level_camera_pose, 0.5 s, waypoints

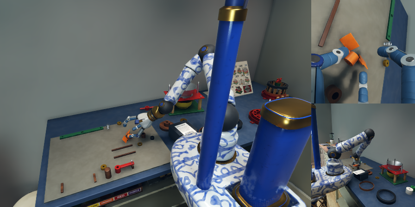R -139 622 864, -76 64 11, -19 -38 90, 61, tips 0 -38 147, 33 19 147, -33 19 147. Base. Camera 686, 0 47 88, 100 0 0
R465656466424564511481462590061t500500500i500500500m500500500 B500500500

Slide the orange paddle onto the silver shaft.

R465656466424564511481462590040t500510499i490495499m509494499
